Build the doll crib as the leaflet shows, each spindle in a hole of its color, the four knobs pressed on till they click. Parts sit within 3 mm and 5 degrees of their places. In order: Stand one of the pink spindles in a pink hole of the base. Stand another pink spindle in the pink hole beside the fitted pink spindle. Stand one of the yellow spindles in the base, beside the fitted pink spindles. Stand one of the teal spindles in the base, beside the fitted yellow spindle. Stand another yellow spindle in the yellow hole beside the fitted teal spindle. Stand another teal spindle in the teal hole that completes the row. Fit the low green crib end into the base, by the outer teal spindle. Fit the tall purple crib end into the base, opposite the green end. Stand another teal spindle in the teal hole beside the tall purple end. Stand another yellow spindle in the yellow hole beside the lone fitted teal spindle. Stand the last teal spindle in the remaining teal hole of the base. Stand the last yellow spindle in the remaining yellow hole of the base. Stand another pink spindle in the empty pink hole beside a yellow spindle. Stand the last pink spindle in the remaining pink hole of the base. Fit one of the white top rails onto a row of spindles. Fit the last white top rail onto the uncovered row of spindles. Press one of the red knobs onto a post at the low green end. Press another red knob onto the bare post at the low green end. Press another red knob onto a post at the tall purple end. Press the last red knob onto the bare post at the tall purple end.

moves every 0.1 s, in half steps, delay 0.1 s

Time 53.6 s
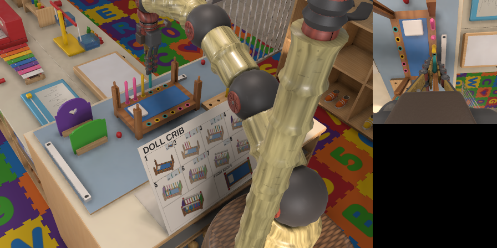C545 R475718544501600500438500578009e520618452

hold
hold
hold
R504496499
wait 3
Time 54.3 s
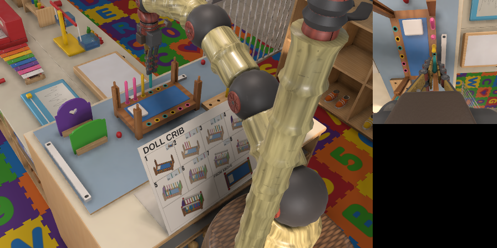C545 R476718544500600500438500578009e520618452

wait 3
R502506495
R502514495
R501522497
R501522497
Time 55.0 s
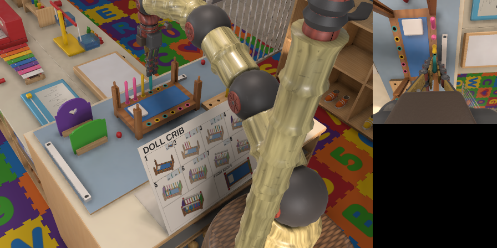C545 R476721544501600500438500578009e520619453

R503522497
R503518497
R503520497
R502524495
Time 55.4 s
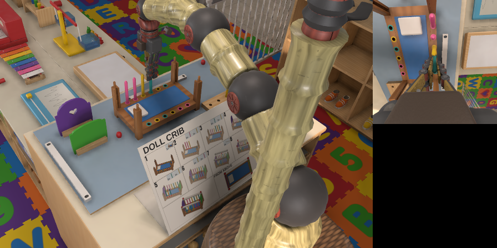C545 R476726544500600501438500578009e520621453

R502530495
R502532495
R503534497
R504532494
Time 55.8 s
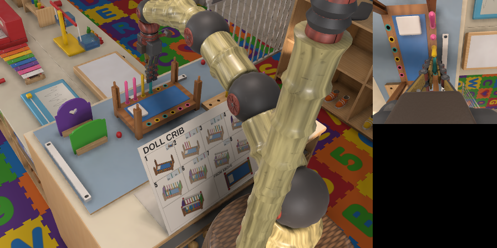C545 R476729544500600501438499578009e519623454

R504524494
hold
hold
R504514494
R504508494
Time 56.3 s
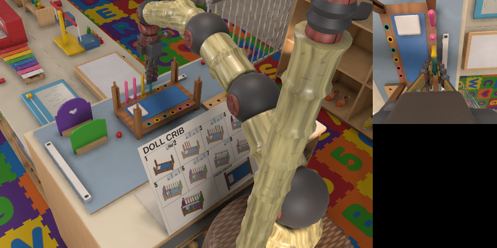C545 R476730544500600501438500578009e519625454

R503504497
R503502497498500501512
hold
R502500495
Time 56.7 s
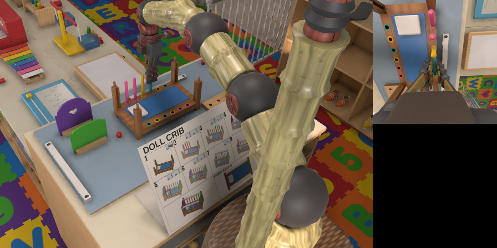C545 R476730544500600500438500578009e519625455

hold
hold
hold
hold
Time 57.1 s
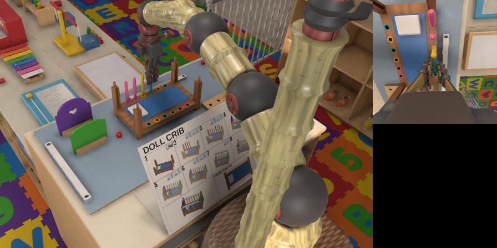C545 R476730544500600500438500578015e520624454

hold
R503494497
R503486497
R501472497
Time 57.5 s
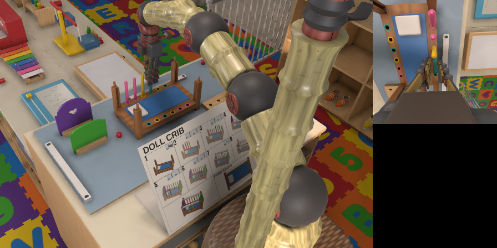C545 R476730544500600500438500578021e520624454

R501448497
R505430496
R516418498
R532416499500500500509
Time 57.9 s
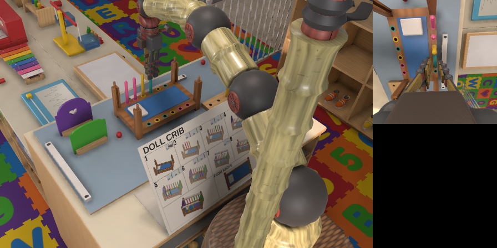C545 R476721544500600500438500578021e521619453

R558432502
R582454504
R602476505
R609488507
